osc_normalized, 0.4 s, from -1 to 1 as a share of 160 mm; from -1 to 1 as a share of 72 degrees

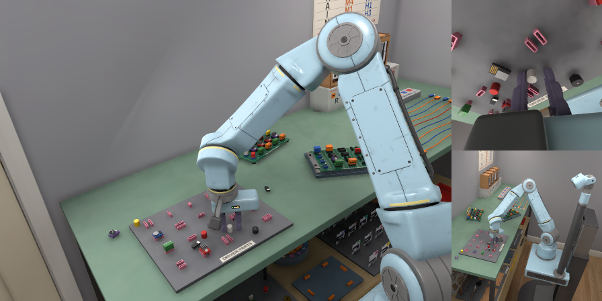R 455 129 25, 0 0 -100, -53 -85 0, 23. Base. Camera -110 469 577, 75 -47 -47, -57 -82 -8

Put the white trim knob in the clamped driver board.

[0.000, 0.000, 0.000, 0.000, 0.000, 0.000, 1.00, 0.000, 0.000, 0.000]
